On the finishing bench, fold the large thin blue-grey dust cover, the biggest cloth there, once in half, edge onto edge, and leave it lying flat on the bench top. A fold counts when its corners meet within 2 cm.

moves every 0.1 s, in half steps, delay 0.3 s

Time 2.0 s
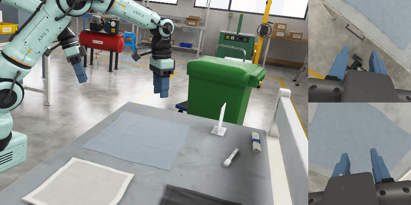C519 R516579497511599502535498407042e445504462 L443580519541591493509488401043e348507515

R561566468503536495500 L576564464507546481500
R556578470503536495496 L574572464506544483496
R554586473503534495500 L574578464506544483500
R551592474502534496500 L572582464506542483500
R541576480502528496500 L557568471505534487500
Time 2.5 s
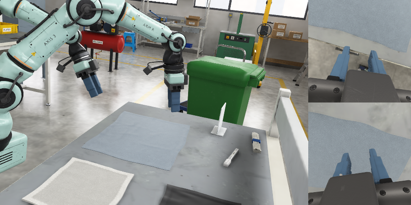C519 R528590491514599500511499401034e452511465 L458592512548586483476494403035e358518520

R526548488 L536544482504522491500
hold
hold
hold
L500500500
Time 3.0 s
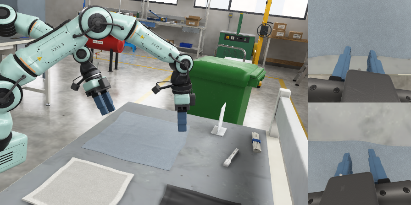C519 R535603487515599499494500400034e459519468 L468603507550583475455500411035e368531522

hold
R502512501 L505510498
R505530503 L513526497
R507548504 L520542496
R511558505 L522552496
R508558506 L522552496
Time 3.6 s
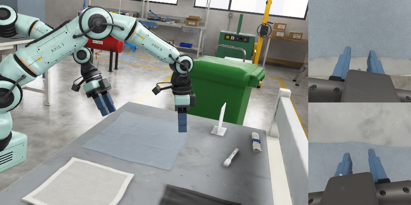C519 R535604487516599499494500400034e459520469 L468604507550583475455500411035e368532522

R506552505 L519548494
R504546504 L515542496
R503540504 L510538498
R501532503 L504530500
hold
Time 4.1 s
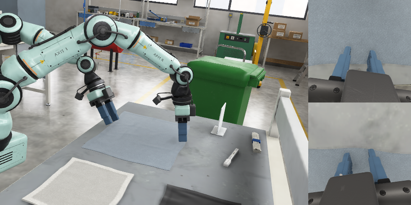C519 R537615488516599499494500400034e463526471 L472614506550583475455500411035e373539521

hold
hold
R498512499501500503490 L500512500499500502490
R497510501501500503490 L500510500499500502490
R497510501501500503491 L500510500501500503490
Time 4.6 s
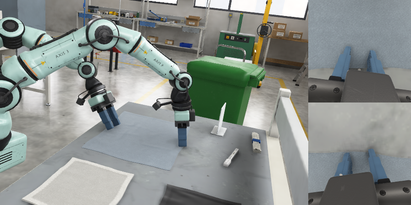C519 R537618488516599499494500400034e463527471 L473616506551583475455500411035e374541522

R496510500500500500490 L503510499501500503490
R497510501500500500493 L503510499501500503494
R496510503
R497510501
R497510501499500502495 L500508500500500500495
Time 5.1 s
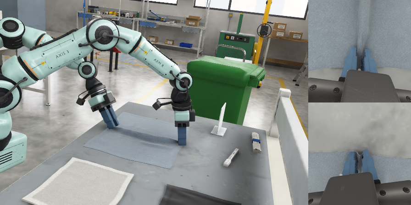C519 R537618488516599499494500400008e463527471 L474616506550583475455500411009e374541521

R497506501 L500506500
R496504500 L500504500
hold
hold
hold
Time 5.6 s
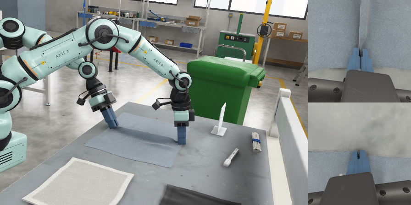C519 R537618489516599499494500400002e463527471 L474616506551582475455500410005e374541521

hold
R498476499 L501476498
R497448496 L500446496
R496414485 L496414485499500502500
R492396471 L490394470
R488386456 L486386457496500503500
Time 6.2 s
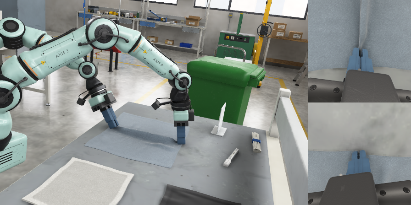C519 R536617489515599499494500400002e462525471 L474615506550583475455500410002e374540521

R485382445 L485382445495500502500
R480386432 L480386432495500502500
R476394419 L475394420495500502500
R472408405 L472408405
R468420394 L470420395
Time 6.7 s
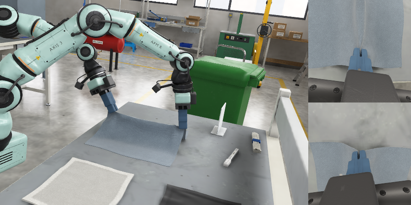C519 R534596482516599499494500400002e455514464 L472595499550583474456498410002e370527517

R466430389 L467428387497500501500
R466434385 L466432385495500502500
R465436382 L464436384
R469440388 L466440389495502502500
R476456419 L476458419
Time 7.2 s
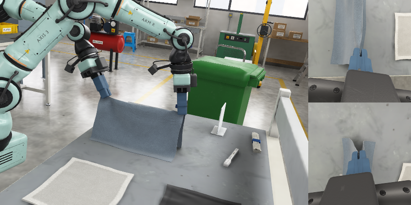C519 R529579463516599499494500400002e446503454 L466577480549582472456496410002e364514508

L487476455
L495492484
R499498497500500500500
hold
R499500497
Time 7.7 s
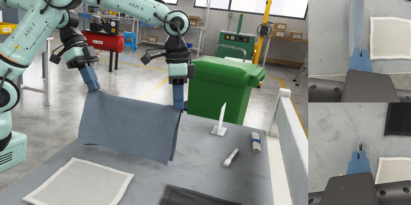C519 R524569446516599499494500400002e441499449 L461568463548582470455493411002e362508501

hold
hold
hold
hold
hold
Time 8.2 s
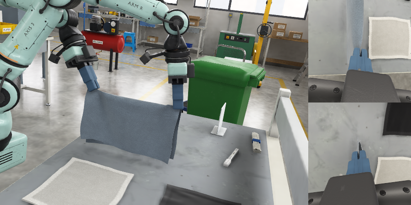C519 R524569445516599499494500400002e441499449 L461568463548582469455493411002e362508501

hold
hold
hold
hold
hold
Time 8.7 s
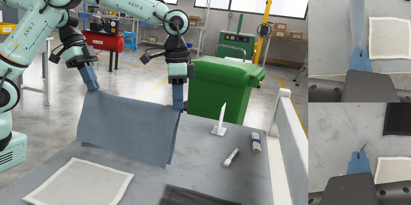C519 R524569445516599499494500400002e441499449 L461568463548582469455493411002e362508501

hold
hold
hold
hold
hold
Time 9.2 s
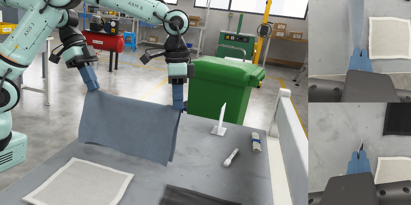C519 R524569445516599499494500400002e441499449 L461568463548582469455493411002e362508501

hold
hold
hold
hold
hold
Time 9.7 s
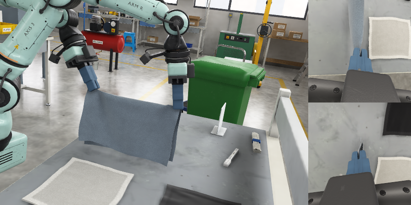C519 R524569445516599499494500400002e441499449 L461568463548582469455493411002e362508501

hold
hold
hold
hold
hold
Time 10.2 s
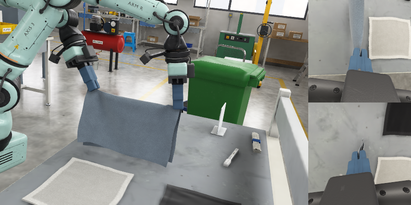C519 R524569445516599499494500400002e441499449 L461568463548582469455493411002e362508501

hold
hold
hold
hold
R501502507 L502502505
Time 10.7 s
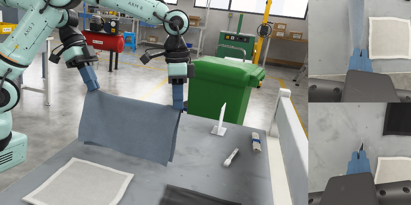C519 R524569445516599499494500400002e441499449 L461568463548582469455493411002e362508501

R511514537 L511514537
R521530573 L521528573503500499500
R530542605 L531542603
R535550618 L534550615505498498500
R535556618 L535556618
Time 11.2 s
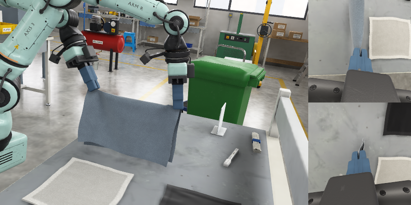C519 R524570448516599499494500400002e442500450 L462569465548582469455493411002e362510503

R534560615 L532562615505500498500
R533568613 L533568613
R531572612 L532574610503500499500
R531578607 L531578607503500499500
R528582604 L529582602
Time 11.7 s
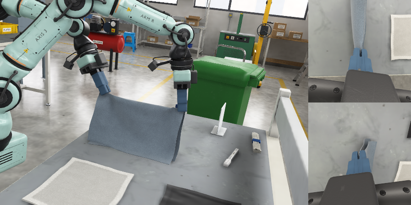C519 R531581470515599499494500400002e451508459 L469579487549582472455496411002e367520512

R528588599 L527588598504500500500
R527592594 L525592593
R523592583 L524594581505498498500
R519590570 L521592569
R515586555 L518588554
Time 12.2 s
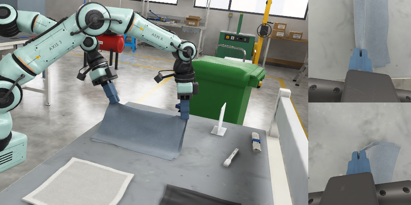C519 R537596491515599499494500400002e460521470 L475595508549583473455498411002e373535519

R510580543 L514580543
R506558528 L509558527
hold
hold
hold
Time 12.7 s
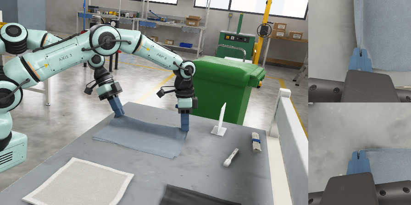C519 R540614503515599499494500400002e465535478 L478612520550583475456500410002e377549521

hold
R501502507
R502500514
R504500520 L500500500
R504500522
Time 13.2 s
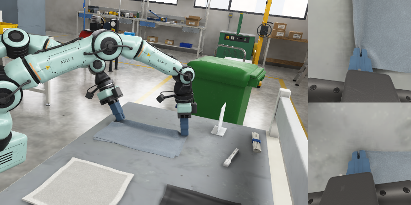C519 R541616504516599499494500400002e465536478 L479615521550583475456500410002e378550522

R507500521
R506500519
R504500513
hold
hold
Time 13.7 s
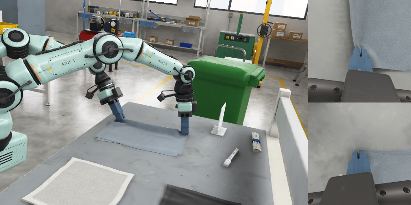C519 R541616508516599499494500400002e466539480 L479615521550583475456500410002e378550522

hold
hold
R500500500500500500532
hold
hold
hold
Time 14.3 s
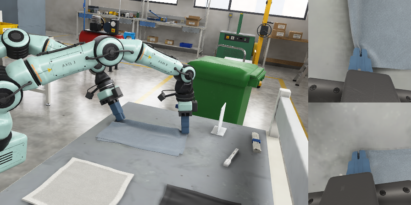C519 R542616509516599499494500400005e466540480 L479615521550583475456500410002e378550522

R500494500
R500484500
R500474500
R500470500
R500474500
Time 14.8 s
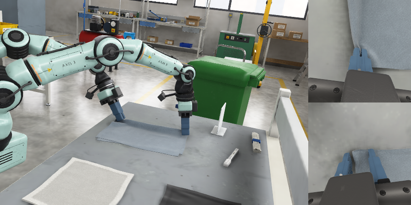C519 R542615509515599499494500400034e466540480 L479615521550583475456500410002e378550522

R500482500
hold
hold
hold
hold
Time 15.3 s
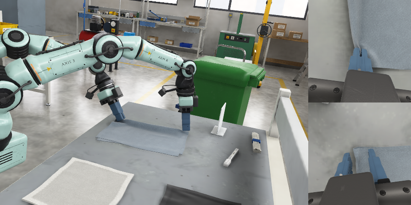C519 R542611509516599499494500400034e465538480 L479615521550583475456500410002e378550522

R478502504501506512500
R458504508503510526500
R438508511504516536500
R435512510503516538500
R445520506504514529500
R464524504503508517492
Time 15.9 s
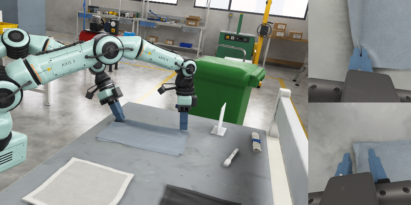C519 R537611510506600500490500401034e466540480 L479615521550583475456500410002e378550522

R480520499
R493512496501500503493
R496506494
R498502495500500500493
R499500493
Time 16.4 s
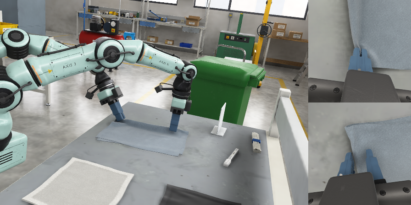C519 R530615511493600502483500401019e467541480 L479615521550583475456500410002e378550522

R499500493500500500488
R499500493
hold
hold
hold
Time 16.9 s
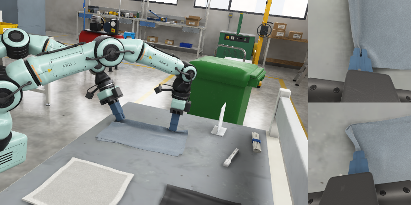C519 R529615509493600502484500401000e467540479 L479615521550583475456500410002e378550522

R500490496497500492500
R498482490496500485500
R496486485
R496502482
R497520487
R501528498
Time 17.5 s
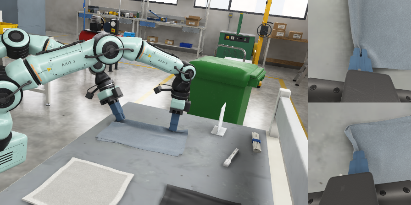C519 R529614508497600500484500401000e464534479 L479615521550583475456500410002e378550522

R502524510
R504516520
R504508524
R504504527
R504502527
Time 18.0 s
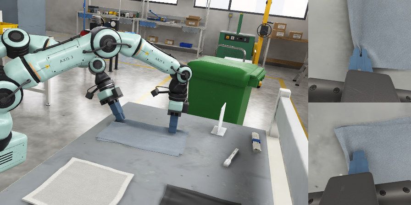C519 R529617507500600500484500401000e464535479 L479615521550583475456500410002e378550522

R504500524
R503500517
hold
hold
hold
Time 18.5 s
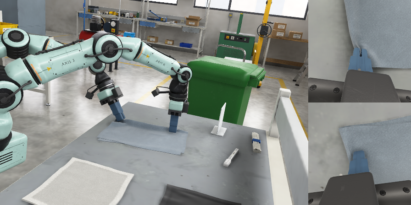C519 R530618512500600500484500401000e465539482 L479615521550583475456500410002e378550522

hold
R502486496
R506472487
R516472468
R527482451
R528504449
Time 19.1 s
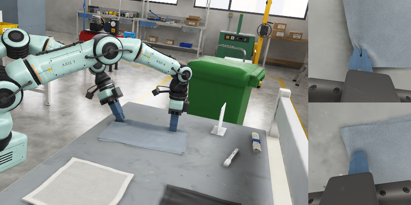C519 R530616513500600500484500401000e465539481 L479615521550583475456500410002e378550522

R523518462
R513528478
R507526490
R503518499
R501512507500498500500
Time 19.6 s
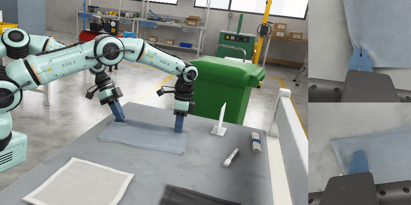C519 R535616505500600500484500401000e467540478 L479615521550583475456500410002e378550522

R503504513500494500500
R503502517500492500500
R504502518500492500500
R504502518500492500500
R504502513
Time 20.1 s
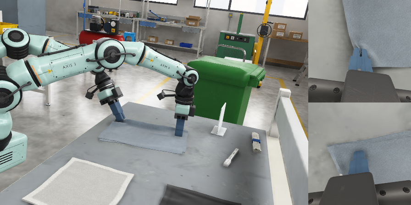C519 R535618506500600500486500401000e468542478 L479615521550583475456500410002e378550522

hold
hold
hold
hold
L500500500500502500533
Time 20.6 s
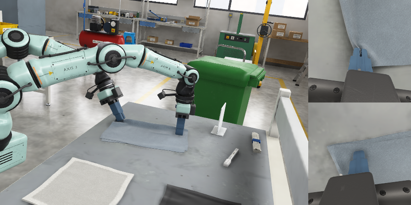C519 R536618508500600500489500401000e468545479 L479615521550583475456500410002e378550522

hold
hold
L500500500500500500500
R498488495 L498486499
R496464485 L494460495
R496448464 L490442475500500500493
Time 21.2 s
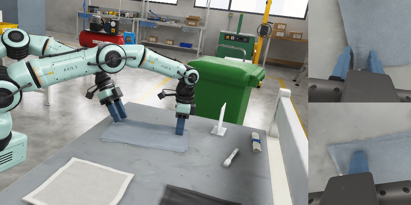C519 R536618508500600500489500401000e468545479 L479615521550583475455500411035e378550522

R492448440 L488442440
R491462419 L489460407500500500486
R490478408 L488478386
R491490406 L485492378500500500489
R489500405 L482500377
